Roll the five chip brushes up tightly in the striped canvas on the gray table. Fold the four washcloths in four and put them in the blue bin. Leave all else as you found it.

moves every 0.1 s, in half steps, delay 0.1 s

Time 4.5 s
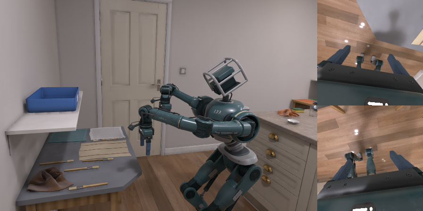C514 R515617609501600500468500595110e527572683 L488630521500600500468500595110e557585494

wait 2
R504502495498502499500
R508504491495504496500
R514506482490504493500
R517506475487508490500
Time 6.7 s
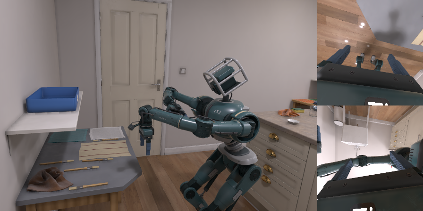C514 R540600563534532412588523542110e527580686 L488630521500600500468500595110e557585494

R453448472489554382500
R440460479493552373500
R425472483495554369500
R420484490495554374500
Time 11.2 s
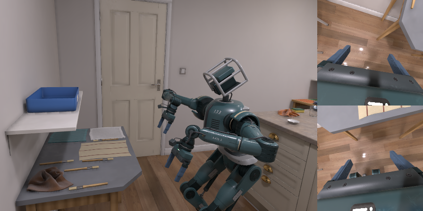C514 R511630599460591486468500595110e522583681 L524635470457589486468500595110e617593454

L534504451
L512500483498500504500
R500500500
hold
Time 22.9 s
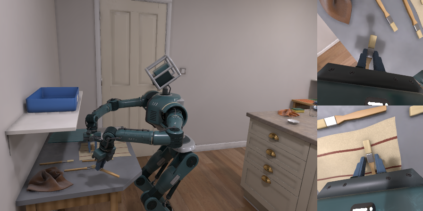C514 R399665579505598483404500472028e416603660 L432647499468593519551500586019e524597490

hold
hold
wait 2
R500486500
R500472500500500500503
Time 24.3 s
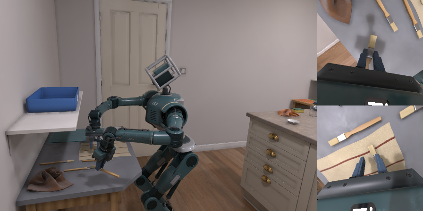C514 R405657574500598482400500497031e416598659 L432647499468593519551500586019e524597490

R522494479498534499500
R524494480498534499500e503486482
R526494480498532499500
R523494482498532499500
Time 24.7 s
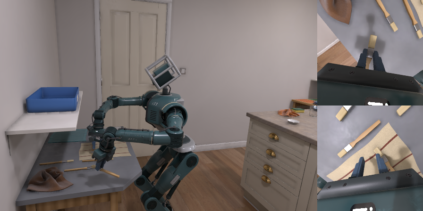C514 R409656570496598481402500518034e417596656 L432647499468593519551500586019e524597490

R523494482498532499503
R523496482498534499500
R520500484500534500500
R516504487500532500500
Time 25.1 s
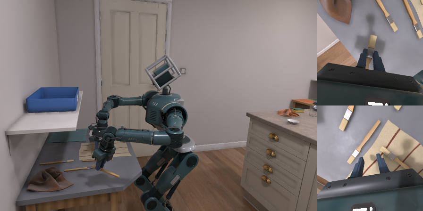C514 R414655566491598481409500541037e418595652 L432647499468593519551500586019e524597490

R514506488500532500500
R514506487497534501500
R514506487497534501500
R516506487499532502500e510494476
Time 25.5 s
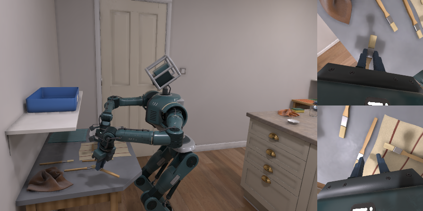C514 R417656563486598483422500562037e419595648 L432647499468593519551500586019e524597490

R515506489499534502500e511490474
R515506489499534502500e510496481
R515506489498534499500 Le503494499
R515506489498532499500
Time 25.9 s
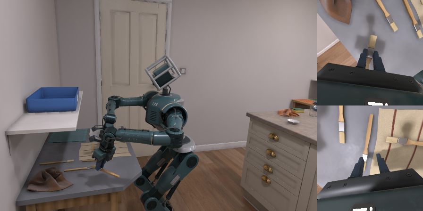C514 R421657561480597487442499582037e422594643 L432647499468593519551500586019e524598490

R515504489499532502500
R515508489499534502500
R516506487499534502500
R515506491500530500500
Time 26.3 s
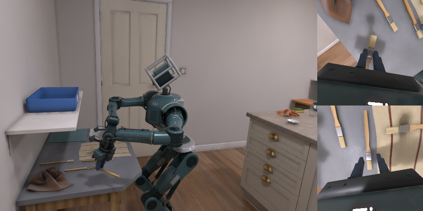C514 R424658558476597491464500593037e424594637 L432647499468593519551500586019e524597490

R509504495500518500500
hold
R500500500
hold
R500502500500500500497
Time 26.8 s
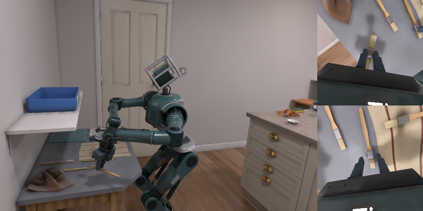C514 R426659557475597494475500597037e426595634 L432647499468593519551500586019e524597490

R498512499500502500500
R496522498
R496528498500502500500
R498528499500502500496
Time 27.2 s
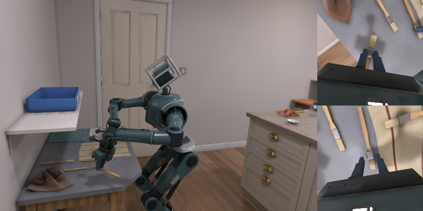C514 R425661557475597494476500597034e427596634 L432647499468593519551500586019e524597490

R499522497
R500516500
R500508500
hold
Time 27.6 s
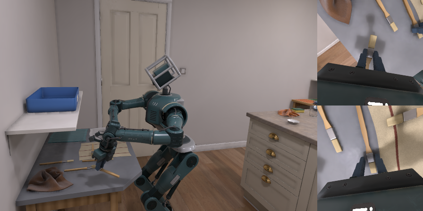C514 R425666557475597494477500597030e427599633 L432647499468593519551500586019e524597490

R500500500498500499495
hold
R500500500500500500495
hold
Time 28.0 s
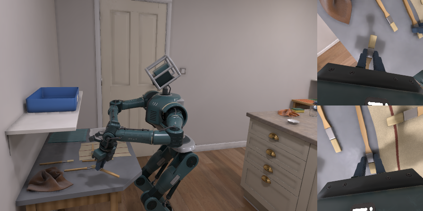C514 R425666557475597494477500597025e427599634 L432647499468593519551500586019e524597490

R500500500500500500495
hold
hold
hold
R500500500500500500505
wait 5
R500480500
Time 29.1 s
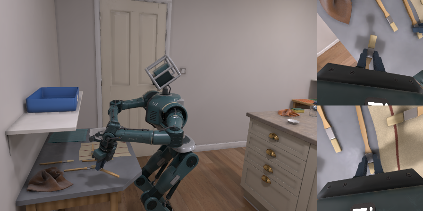C514 R425666557475597494477500597019e427599634 L432647499468593519551500586019e524597490

R499460502
R498450504
R498452506500498500500
R492468514500486500500e488478519
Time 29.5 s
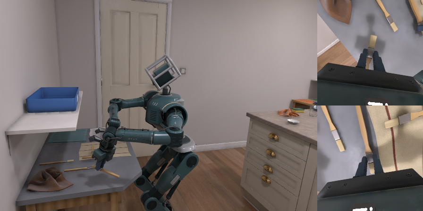C514 R425660557475597494477500597019e426596634 L432647499468593519551500586019e524597490

R485488524500474500500e480482537
R479498530499468502500e476490546
R479498530500466500500
R480494531500466500500
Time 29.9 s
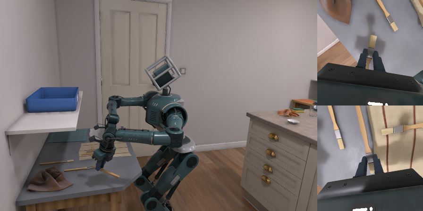C514 R422656562476597490462500592019e422593641 L432647499468593519551500586019e524598490

R482498532500466500500
R480498531502466501500
R481498529502466501500
R481496529500466500500
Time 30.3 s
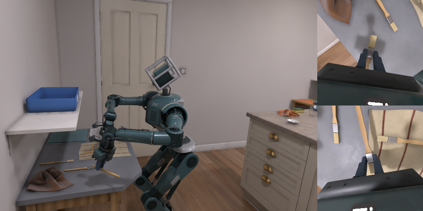C514 R418655568480597484439500579019e418593651 L432647499468593519551500586019e524597490

R480496531499466502500
R480498531499466502500
R480498531500466500500e491498546
R480498531500468500500e493496543
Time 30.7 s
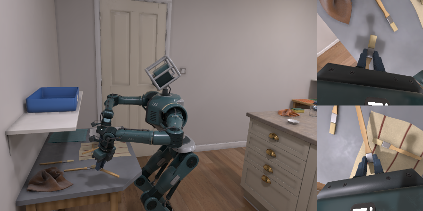C514 R415654574483597480423500564019e416593661 L432647499468593519551500586019e524597490

R480498531500468500500
R481500529500466500500
R481506529500466500500
R481506529499468502500
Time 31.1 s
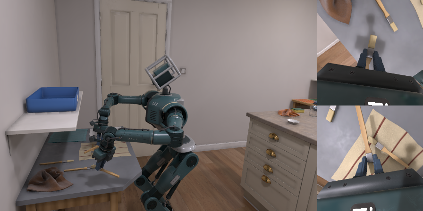C514 R410654581490597476408500540019e414594670 L432647499468593519551500586019e524597490

R481506529499468502500
R479506528502466501500
R479508528502466501500
R479508528500468500500
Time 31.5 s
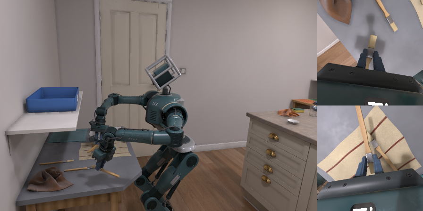C514 R406655587496597474401500517019e414596677 L432647499468593519551500586019e524597490

R481506529499468502500
R480506531499466502500e502502527
R480506531500466500500
R479506528500468500500
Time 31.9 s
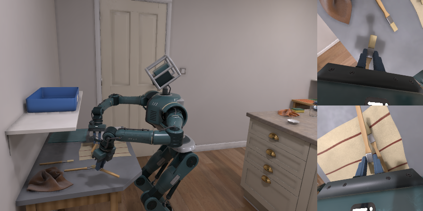C514 R402657594502597474400500492019e414597682 L432647499468593519551500586019e524597490

R482508527502470501500
R488512519502480501500
R494514508
R499516502
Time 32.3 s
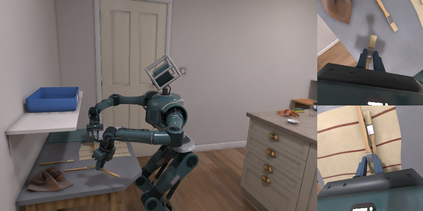C514 R398659599508597476404501472019e415599685 L432647499468593519551500586019e524597490

R499516502
hold
hold
R500500500
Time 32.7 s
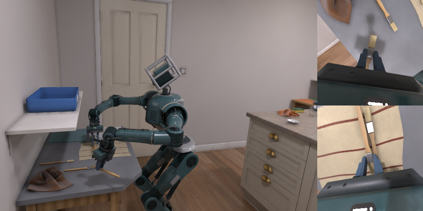C514 R398662600508597476404501471019e415601685 L432647499468593519551500586019e524597490

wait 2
R500504500
R499508502
R499510502
R497508501499500502510
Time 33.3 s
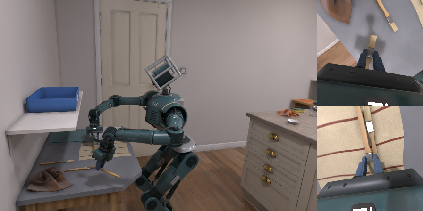C514 R398663600508597476404501471019e415601685 L432647499468593519551500586019e524597490

R497504501500500500509
R500502500
hold
hold
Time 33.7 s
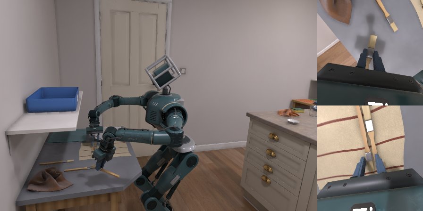C514 R398664600508597476404501471028e415602685 L432647499468593519551500586019e524597490

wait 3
R499490502499500502503 L492500523500510500500
R500480504499500502506 L485502546500520500500
R498476506 L480502557500524500500
R498478504 L481502555500524500500
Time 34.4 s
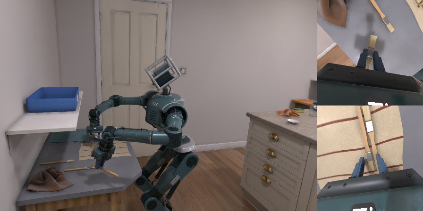C514 R398662600507597475404500472034e415601686 L430647504469593521557500582019e522597491

R500478504 L481504555500524500500
R499478508501500498505e501484509 L479504559500524500500
R492480525504500500500e502482516 L474502572500524500500e455498509
R481482544507500503503e504486526 L468502584500524500500
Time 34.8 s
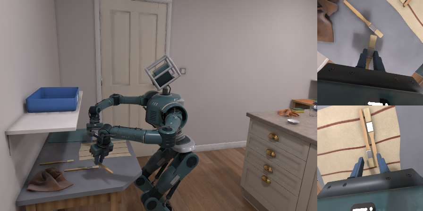C514 R397657601507597475404500472039e415598687 L426648516473593526571500571019e514598492

R478482556507500503500e505486535 L465504592500526500500
R478484556508500501503e506486531 L465506592500526500500
R479484554510500502500e507484529 L464504591502526501500
R478484556510500502500e508482527 L465504592502524501500
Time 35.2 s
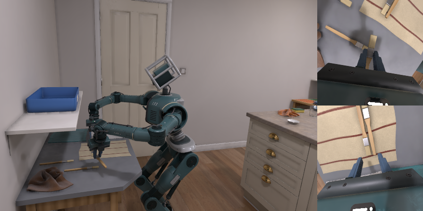C514 R393653612506598481404500472045e416595693 L419649535479593531583500556019e501598495

R478482556509500504500e508484527 L465506592500524500500
R479482554509500504505 L464504591500526500500
R479482554510500502500 L465502592500526500500
R480486552508500501500 L466506590500524500500
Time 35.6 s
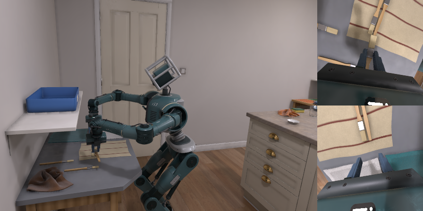C514 R389649624503599487404500472050e418592700 L411650554485593534592500539019e486599503

R486490533506500502500 L467508584501514503500
R497496512 L469512578e453504545
L471514574500500500500e456500547
R501500498 L471514573e454500552
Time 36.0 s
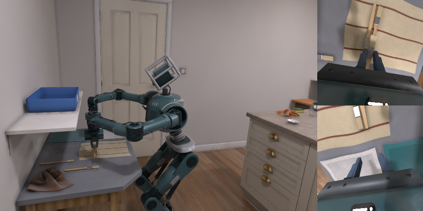C514 R386647631502600492404500471050e419591703 L404652572489593536596500529019e474601514

L471516574
L469514574
L471514574
L473514569
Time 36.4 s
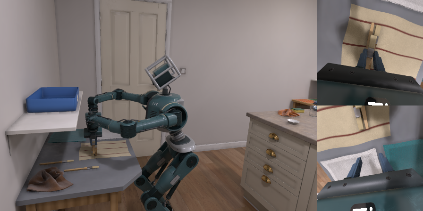C514 R386647631502600492404500471050e419591703 L398655588490593536596500528019e464602526

L483514545
L493512517
R500500500 L498512504
L499512502
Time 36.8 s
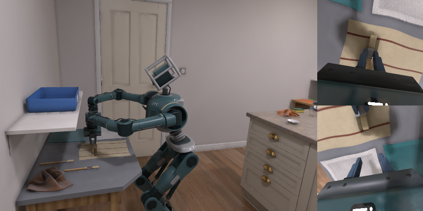C514 R386647631502600492404500472050e419591703 L394658598489593535596500529019e459604534

hold
L500502500
hold
hold
L503512493
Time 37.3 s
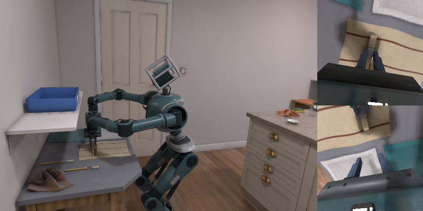C514 R386647631502600492404500471050e419591703 L393659598489593536596500529019e459604535

L505522487
L504520491e506504492
L501510498
L500508500
